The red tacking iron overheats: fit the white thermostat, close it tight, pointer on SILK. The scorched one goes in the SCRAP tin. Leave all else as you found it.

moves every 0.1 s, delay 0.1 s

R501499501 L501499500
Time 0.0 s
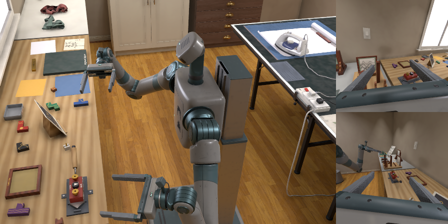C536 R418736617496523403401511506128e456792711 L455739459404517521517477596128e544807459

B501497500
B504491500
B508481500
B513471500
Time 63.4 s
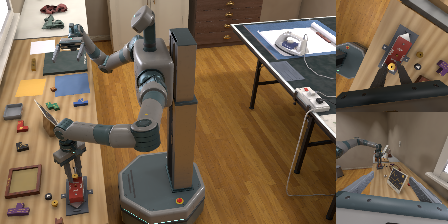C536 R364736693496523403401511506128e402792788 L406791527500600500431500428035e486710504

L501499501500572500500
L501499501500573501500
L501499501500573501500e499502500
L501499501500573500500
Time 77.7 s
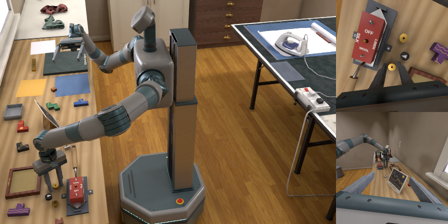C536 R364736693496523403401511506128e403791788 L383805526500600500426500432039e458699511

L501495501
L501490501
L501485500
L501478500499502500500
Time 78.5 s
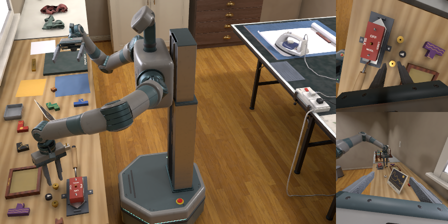C536 R364736693496523403401511506128e403791788 L384792526501600496421498439039e461694512

L545463483486525493500
L553482480486525492531
L553501480488523492500
L544514484490518493500
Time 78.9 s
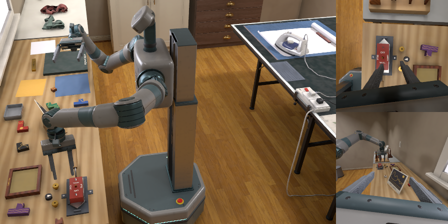C536 R364736693496522403401511506128e402792788 L399781520504598480407496464070e472690511

L529519489493512495500
L515515495496507497500
L507508498498503498500
L503503500
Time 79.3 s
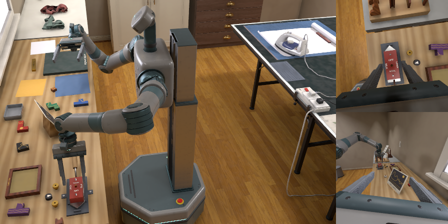C536 R364736693496523403401511506128e402792788 L408787517506596472403499477070e480694508

hold
hold
hold
L501503500
L501508500
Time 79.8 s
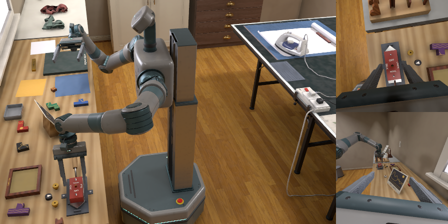C536 R364736693496523403401511506128e402791788 L408787517507596471403500478070e479694508

L501516500
L501521500
L501520500
L501517501
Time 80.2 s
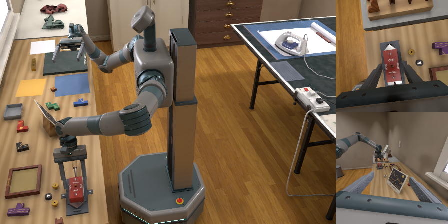C536 R364736693496523403401511506128e402791788 L408793517507596471403500477070e478695508

L501512501
L501507501
L501504501
L501501500500500500478
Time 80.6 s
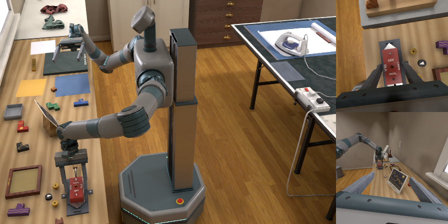C536 R364736693496523403401511506128e402791788 L408797517507596471403500477070e476697508

L501500500
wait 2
L501499501500500500494
L501496501
L501492501
L501486500
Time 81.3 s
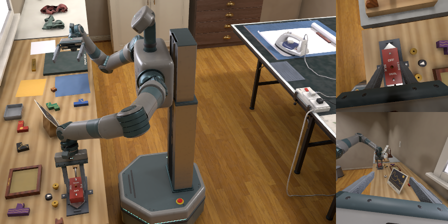C536 R364736693496523403401511506128e402792788 L408798517507596471403500477054e476697508

L501479500e505497500
L500469501
L498460503
L489455514
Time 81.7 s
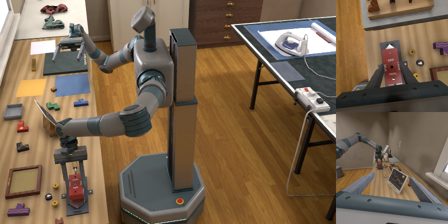C536 R364736693496523403401511506128e403791788 L408792517507596471403500478054e478696508

L479456526
L467467539
L459482548
L454499553e432474534
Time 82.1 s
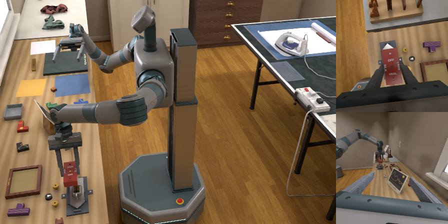C536 R364736693496523403401511506128e403791788 L402778523507595471403500477054e472685513

L453512554e429486535
L456526552e429498534
L460537547
L469544537
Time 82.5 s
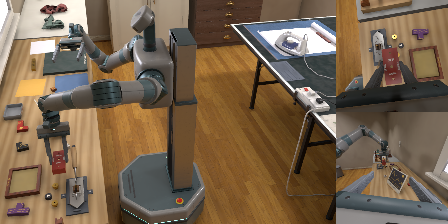C536 R364736693496523403401511506128e402791788 L386780540508595471403501477054e448678524

L478546527
L486541516
L493534509
L497525504
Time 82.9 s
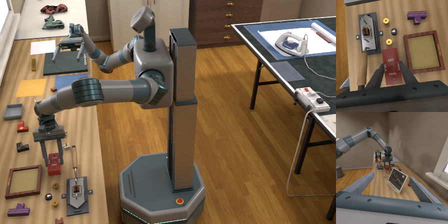C536 R364736693496523403401511506128e403791788 L377795551507595471403501477054e431683532

L500518501
L501511500e494511499
L501507500
hold
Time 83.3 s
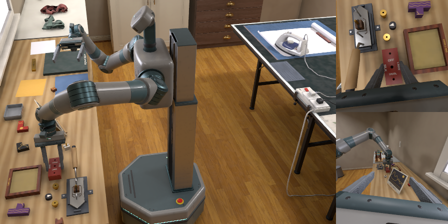C536 R364736693496523403401511506128e403791788 L376802552507596471403500478054e427686532

L501501500
hold
hold
L501500500500500500516
hold
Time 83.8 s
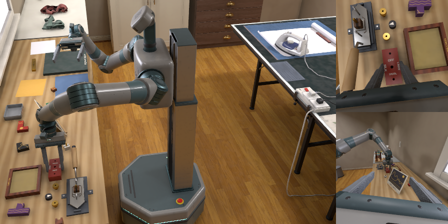C536 R364736693496523403401511506128e403791788 L376803552507596471403500478054e427688532

hold
hold
L501497500
L501494500
L501489500
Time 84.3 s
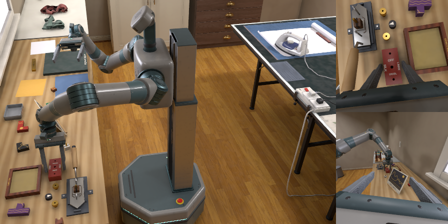C536 R364736693496523403401511506128e403791788 L376803552507596471403500478070e427688532

L501484500
L502475498500504500500
L504465496499511500500
L512457488498524500500
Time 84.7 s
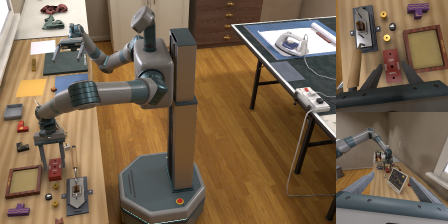C536 R364736693496523403401511506128e403791788 L376799552506596471402500478070e429685532

L524453476497538500500e560485470
L534458464497549500500
L539469458497553501500
L539480458497552501500
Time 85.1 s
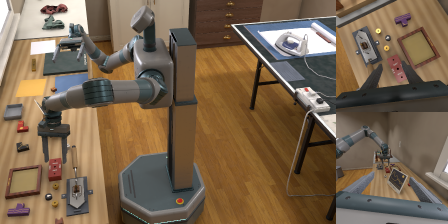C536 R364736693497522403401511506128e403792788 L382784545495595469401500516070e448679524

L533490465497545501500
L527497471497537501500
L524500475498531501500
L523501476498528501500
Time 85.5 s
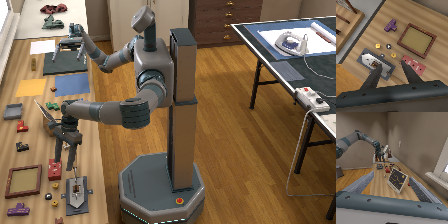C536 R365736693496523403401511506128e403792788 L394779533477594474424499565070e480692509

L522502478498526501472
L520506481498524501500
L518510482499522501500e531612499
L517512483499521501500e522603508
